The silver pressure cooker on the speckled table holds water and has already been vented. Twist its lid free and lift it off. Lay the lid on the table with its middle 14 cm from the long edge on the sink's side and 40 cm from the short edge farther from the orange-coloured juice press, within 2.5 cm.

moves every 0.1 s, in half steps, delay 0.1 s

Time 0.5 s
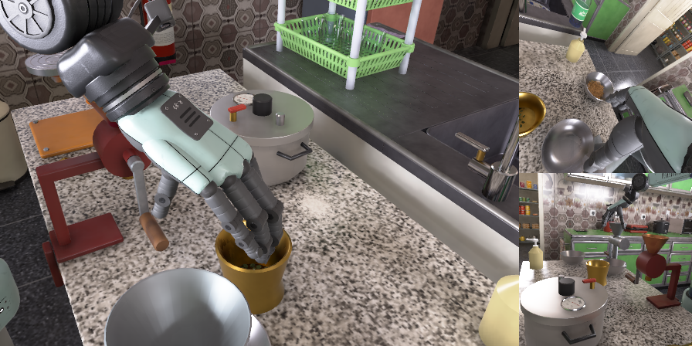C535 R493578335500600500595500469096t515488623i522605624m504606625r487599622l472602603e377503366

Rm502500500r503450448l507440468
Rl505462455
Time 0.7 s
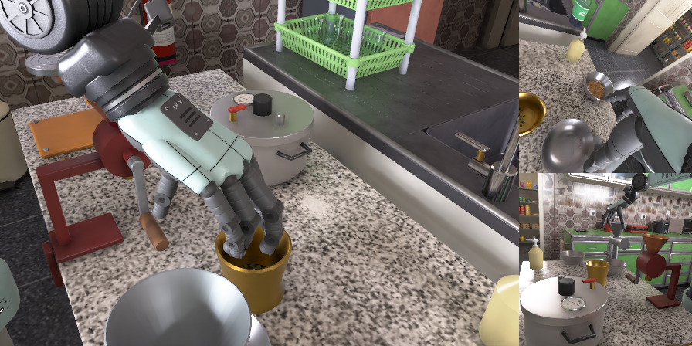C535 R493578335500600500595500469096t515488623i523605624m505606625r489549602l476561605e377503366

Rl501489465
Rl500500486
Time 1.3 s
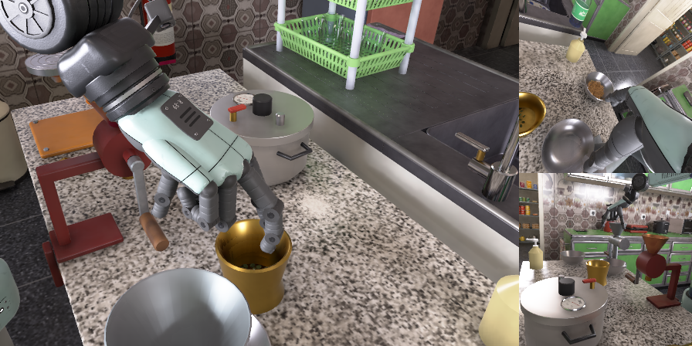C535 R493578336500600500595500469096t515488623i523606624m506606625r490540567l478539560e376503366

R509500589
R511502609500498500500
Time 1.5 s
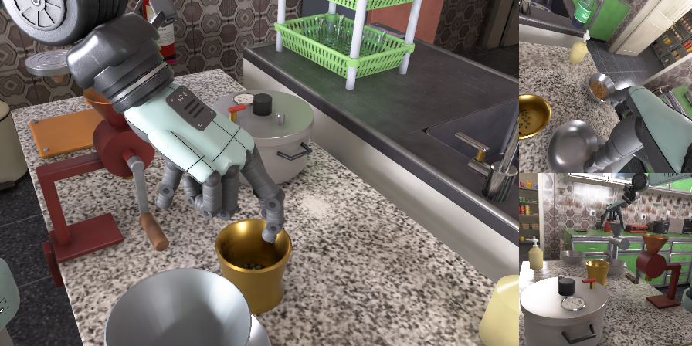C535 R494578342500600500595500469096t515488623i523606624m506606625r490540566l478539560e376503367

R512502621
R512502628500498500500
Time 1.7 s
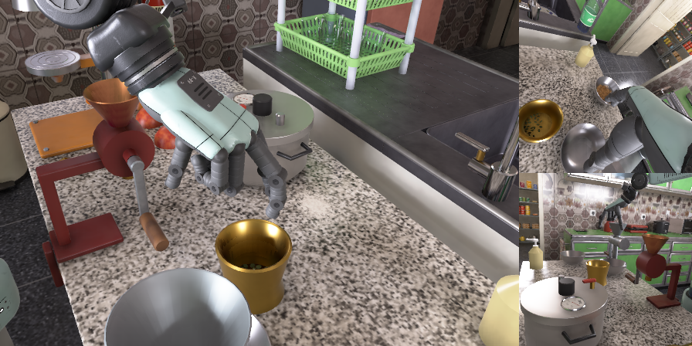C535 R495578353500600500595500469096t515488623i523606624m506606625r490540566l478539560e375503367

R514502629500498500500
R514504629
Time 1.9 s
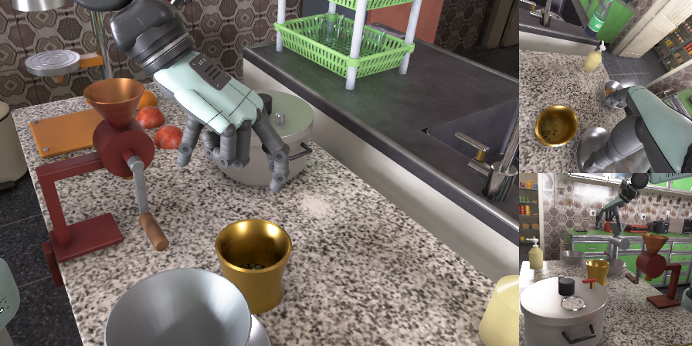C535 R496578362500600500595500470096t515488623i523606624m506606625r490540566l478539560e376503366

R514504627500498500500
R512504628
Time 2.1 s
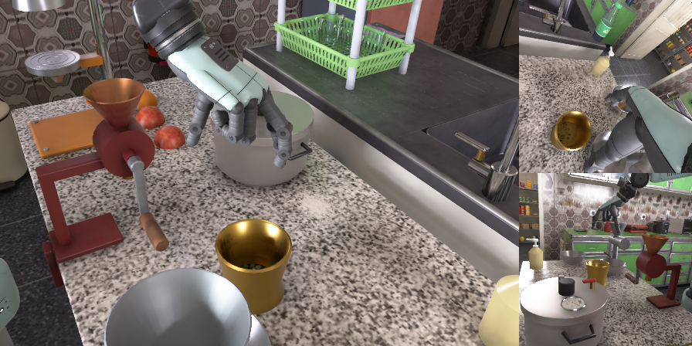C535 R498579377500600499596500470096t515488623i523606624m506606625r490540566l478539560e380503366

R512506628502496499500
R512508630
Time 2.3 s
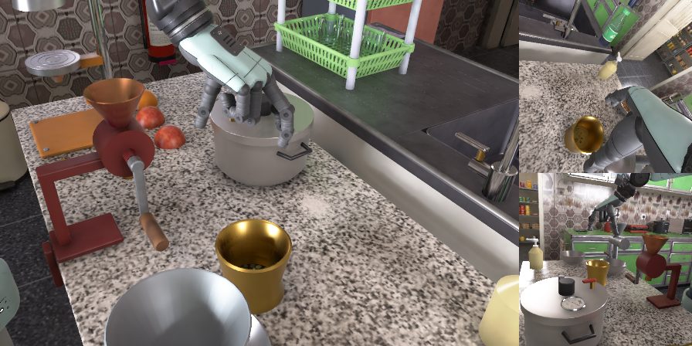C535 R499579386500600499596500471096t515488623i523606624m506606625r490540566l478539560e382503366

R512510628
R514510629500498500500
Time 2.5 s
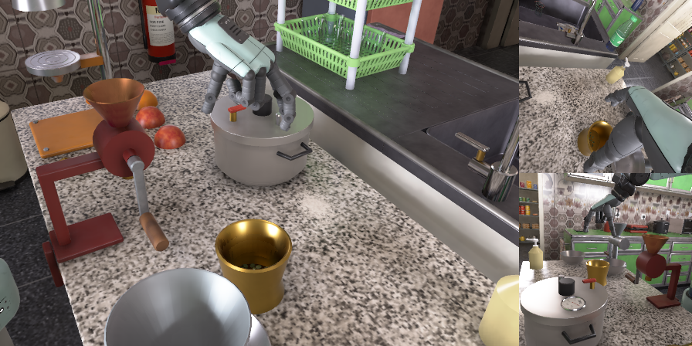C535 R500580401500600500596500472096t515488623i523606624m506606625r490540566l478539560e390504367

R514512627
R514514627500496500500
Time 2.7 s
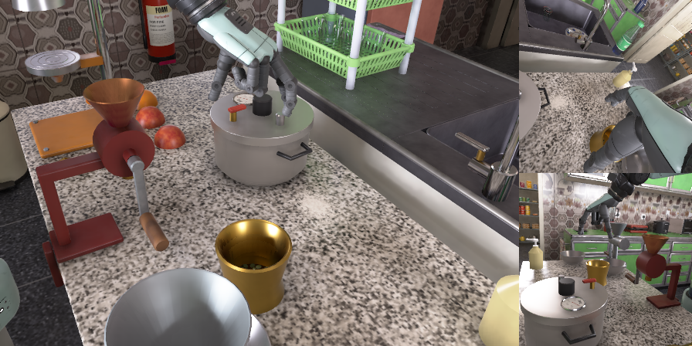C535 R502580413500600500596500473096t515488623i523606624m506606625r490540566l478539560e397505369

R512516628
R512520628
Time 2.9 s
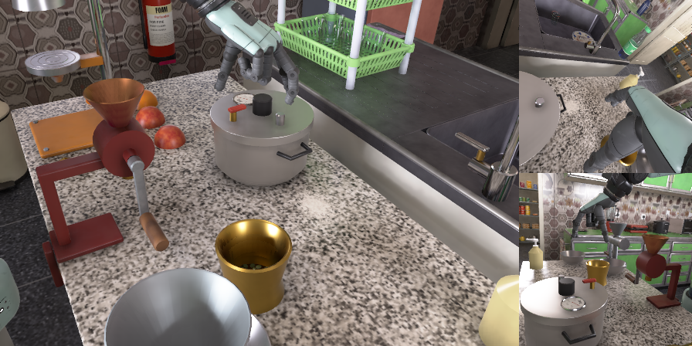C535 R503582425500600500596500474096t515488623i523606624m506606625r490540566l478539560e404507373

R511524626500498500500
R511528618
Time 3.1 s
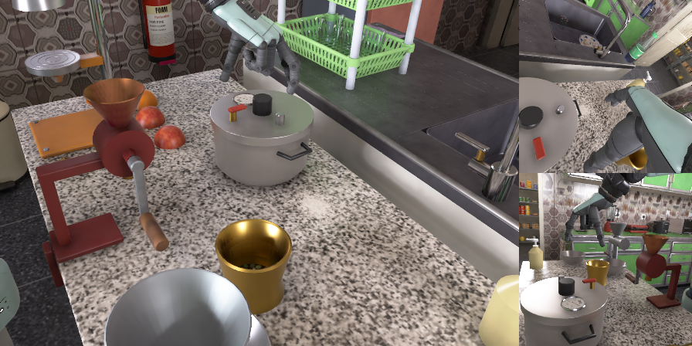C535 R504584437500600500597500474096t515488623i523606624m506606625r490540566l478539560e412510378

R512532607
R510534587
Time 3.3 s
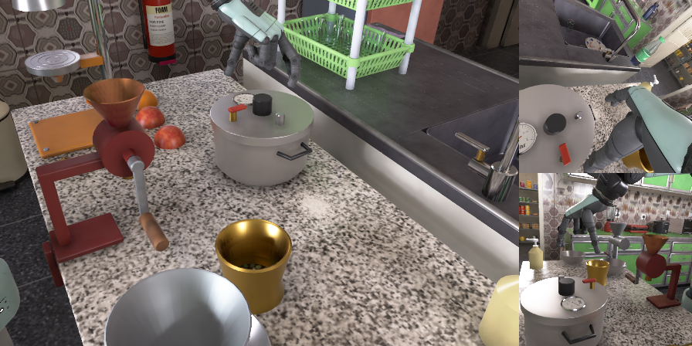C535 R505586448500600499597500475096t515488623i523606624m506606625r490540566l478539560e417514384

R506534565
R503524539502498499500
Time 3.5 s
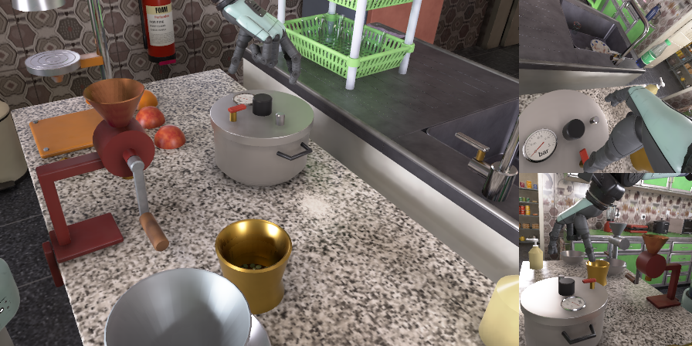C535 R506590456500600499597500475096t515488623i523606624m506606625r490540566l478539560e421517388

R501514518
hold
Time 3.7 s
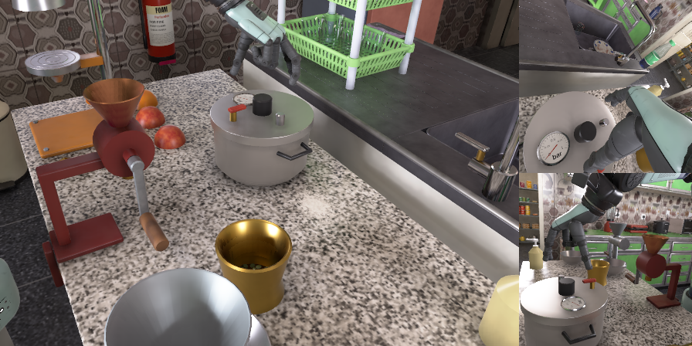C535 R506592459500600500597500475096t515488623i523606624m506606625r490540566l478539560e422518390

hold
hold
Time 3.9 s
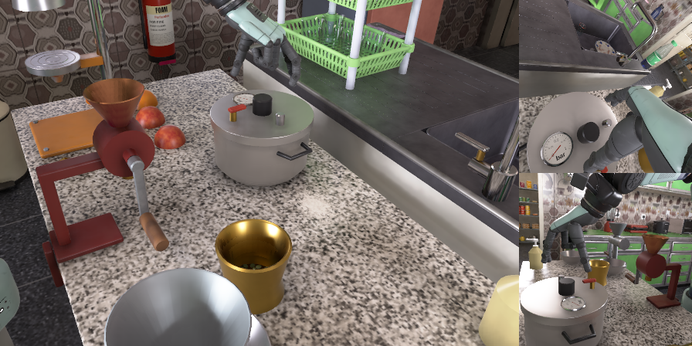C535 R507592460500600500597500475096t515488623i523606624m506606625r490540566l478539560e422518390

R498520499
R496542499
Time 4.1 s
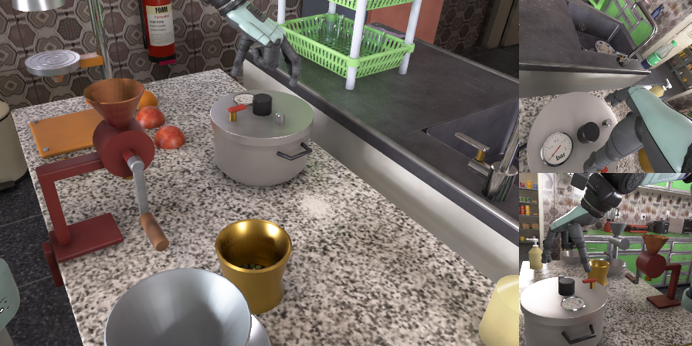C535 R507593460500600500597500476096t515488623i523606624m506606625r490540566l478539560e422518390

R496562499
R498570499
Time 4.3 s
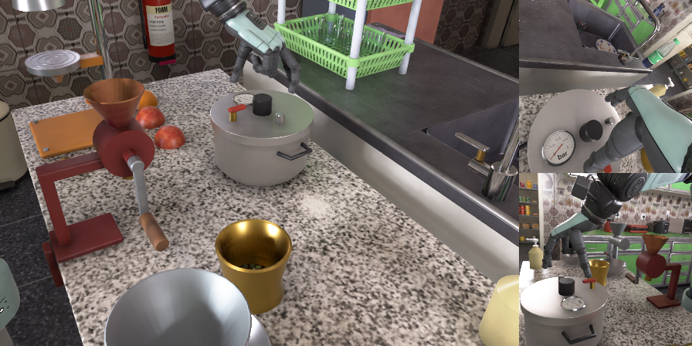C535 R506598459500600500597500476096t515488623i523606624m506606625r490540566l478539560e423518391

R498564499500502500500
R499554498
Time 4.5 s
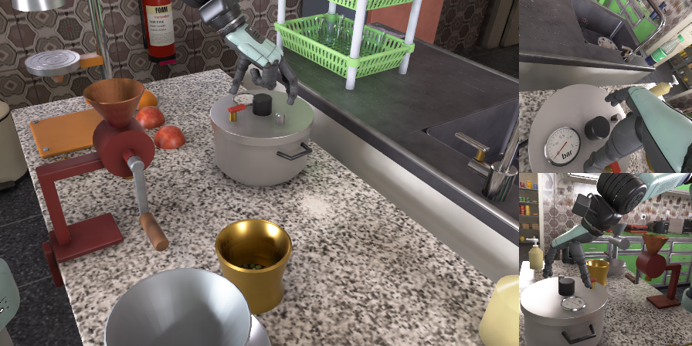C535 R506605459500600500597500475096t515488623i523606624m506606625r490540566l478539560e424520392

R498540499e514510504
R497534497
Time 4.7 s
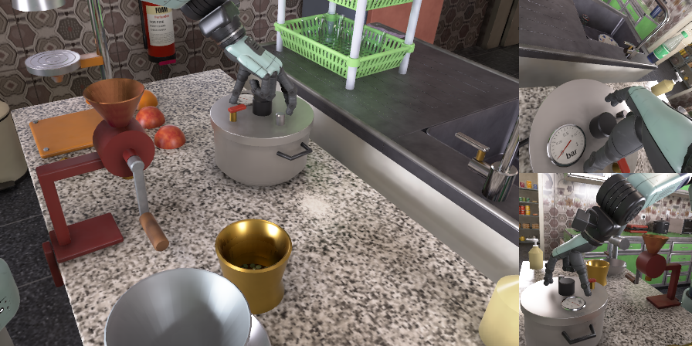C535 R506609459500600500597500475096t515488623i523606624m506606625r490540566l478539560e425520393

R495534497500498500500
R494542495499494504500
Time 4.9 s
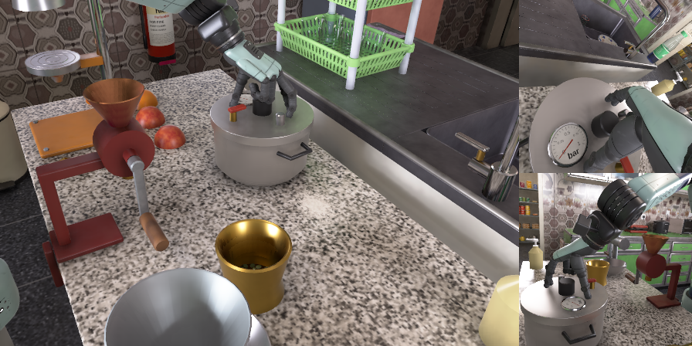C535 R506609459503600500597497475096t515487623i523606624m506607624r490540566l478539560e425520393

R496542495500482506500
R496542495500472506500m501499502
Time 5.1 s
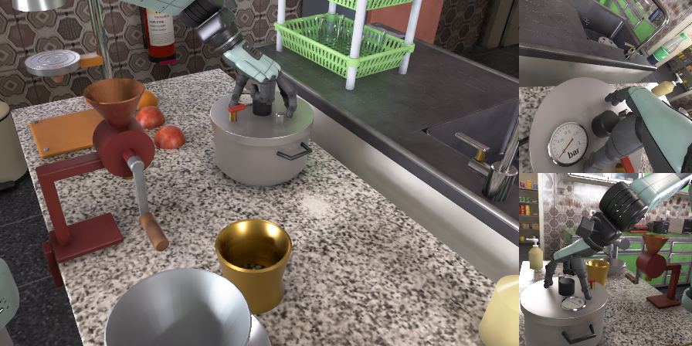C535 R506610459503600500598497479096t517487623i523606624m505607623r490540566l478539560e425520392

R497540497500464506500m502499503
R495540497500462506500
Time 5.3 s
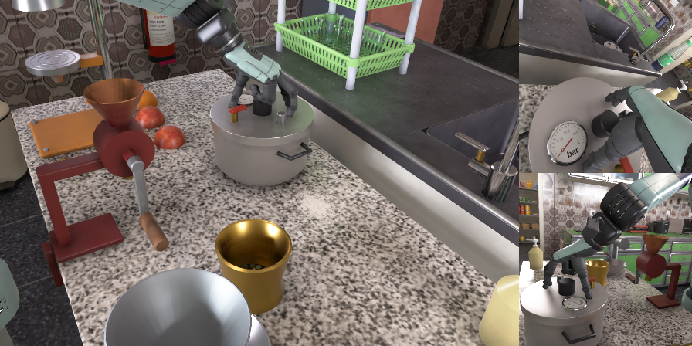C535 R506609459503600500599497489096t517486623i523606624m505606623r490540566l478539560e424519389

R495540497500462506500t497503501m503499504
R495542497500462506500t497503501
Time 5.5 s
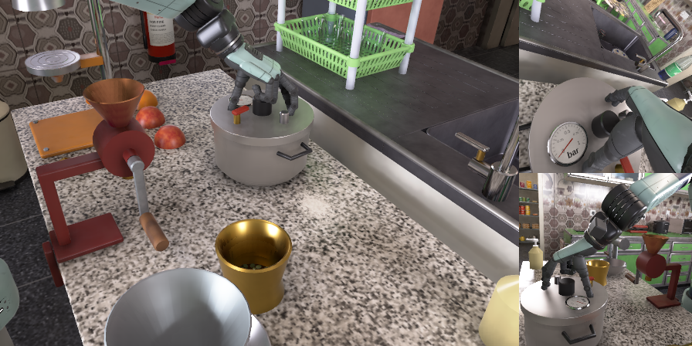C535 R506609459503600500600497501096t516486623i523606624m505606624r490540566l478539560e424518387

R495542497498462509500m503499503
R497540497498462509500m503499503
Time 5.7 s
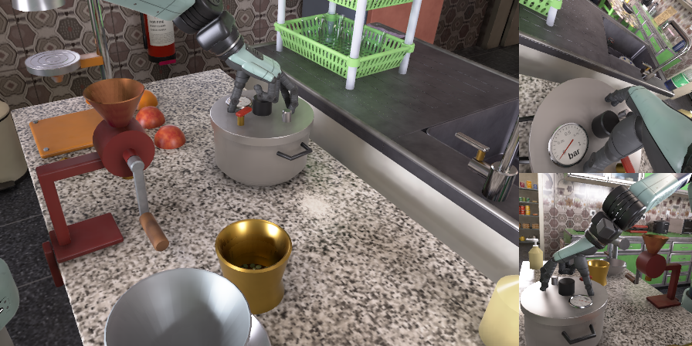C535 R506609459504600500599496510096t514486622i523606624m506607625r490540566l478539560e424518386

R499526496498470509500t500503501
R501512498498482509500t502508502i500492501m501493502
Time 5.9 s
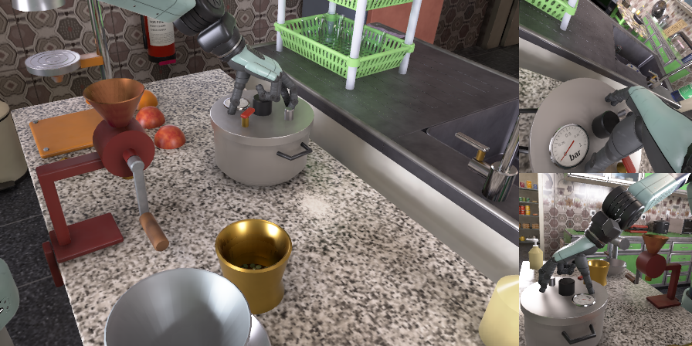C535 R506609459504600500597496523096t512487622i523606624m508607625r490540566l478539560e425517382

R502500499t502513502i500485501m499488500
R502492501500496508500i501486501
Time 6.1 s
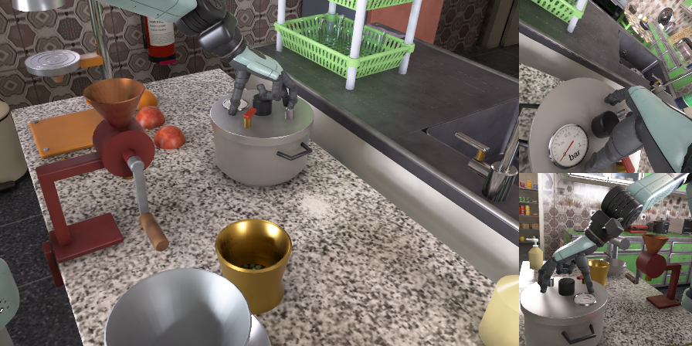C535 R506609459503600500597497526094t514492624i523597626m508605625r490540566l478539560e425517381

R500490500t501514501i501489500m499489500
R500488500t501511500i500489500m499488500
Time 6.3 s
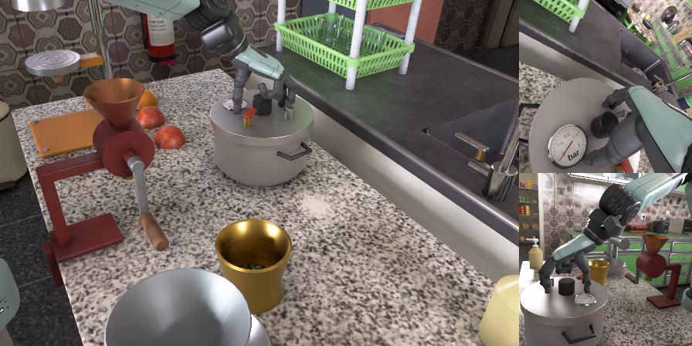C535 R506608459501600500596499527076t515501625i524589626m507595625r490540566l478539560e426518380

R500490500t500511500i500490500m500488500
R501492502t500511500i500496500m500488500
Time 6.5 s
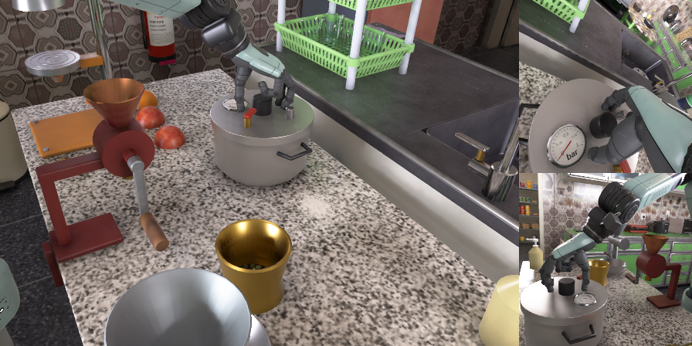C535 R506607459500600500596500527062t515508625i524582626m506587625r490540566l478539560e426518380

Rt500509500i500495500m500490500
Rt501513499i499492499m500494499r500500498l500501499
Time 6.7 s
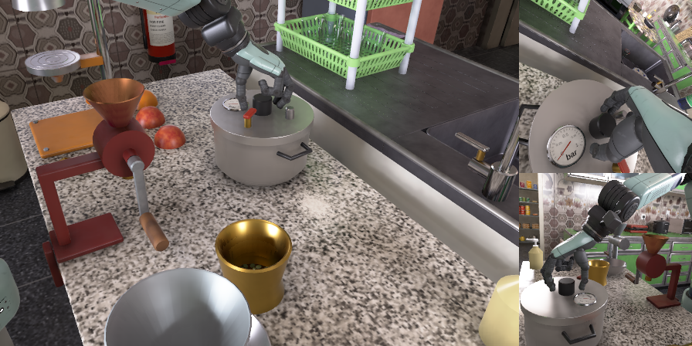C535 R506607459500600500596500527051t515514625i524580626m506580625r490540566l478539560e426518380

Rt500501500i500497500m500496500r500500499
Rt500503500i500495500m500495500
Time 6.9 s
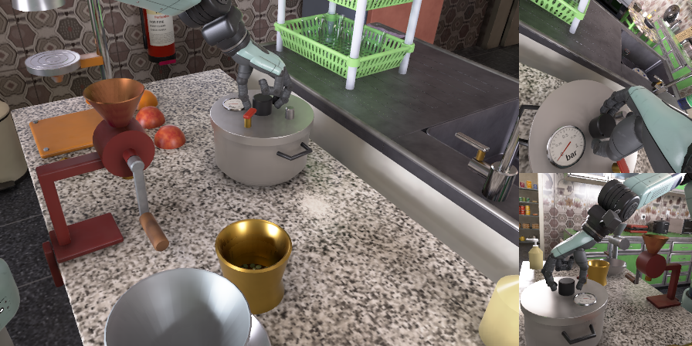C535 R506607459500600500596500527042t515519624i523575625m506578625r490540565l478539559e426518380

Rt500502500i500496500r500500501l501500501
Rt500504500i500495500m500495500
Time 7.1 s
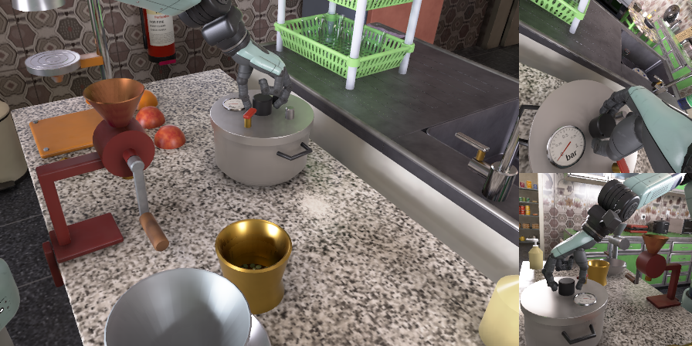C535 R506607459500600500596500527039t515520624i524573625m506574625r490540565l479539559e426518380

Rt500504500i500495500m500495500
Rt500504500i501500500m500495500
Rt501511498i499494499m500495499r500500499l500500499
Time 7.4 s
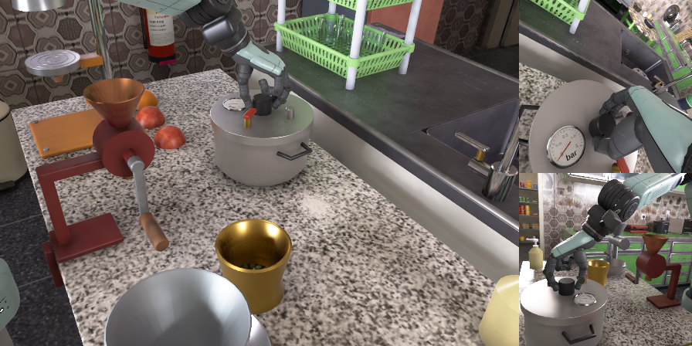C535 R506607459500600500596500527035t515521625i524571626m506572626r490540566l479539560e426518380

Rt502527492i498487496m499488495r500500497l500500497
Rt504535487i498481495m499484493
Ri498482495m499484493r500500497l501500497
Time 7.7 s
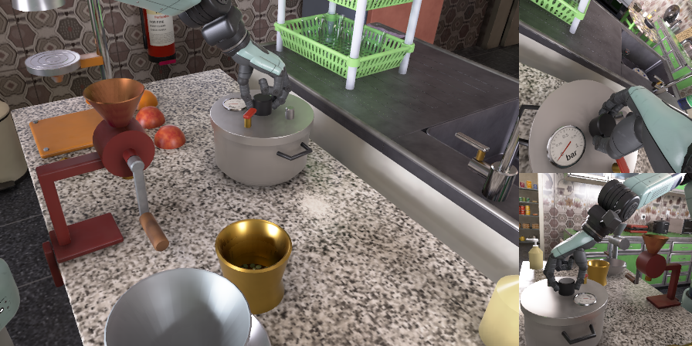C535 R506607459500600500596500527032t515523624i524570625m506571625r490540564l479539558e426518380

Rt504536486i498481494m500483493r500500497
Rt504536485r500500497l501500498
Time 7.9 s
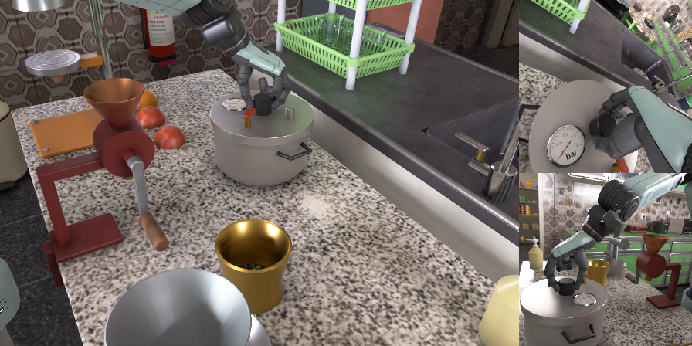C535 R506607459500600500596500527031t515524624i524570625m505571625r490540562l479539556e426518380

Rt504537485i497481494m500482493r500500497l500500498
Rt504537484r500500497l500500498
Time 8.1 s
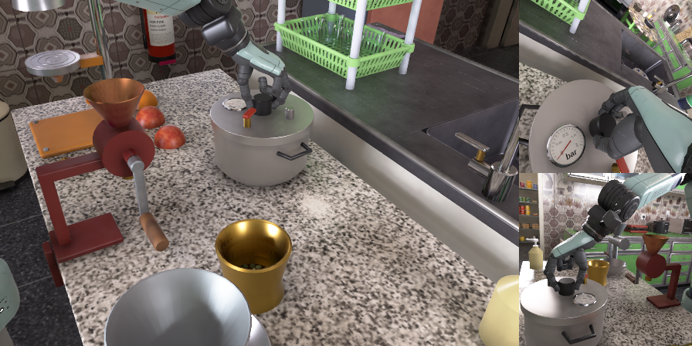C535 R506607459500600500596500527031t515524624i525569625m506571625r490540560l479540555e426518380

Rt504538484i497480494l500500498
R500502500500496500500r500501498l500501498
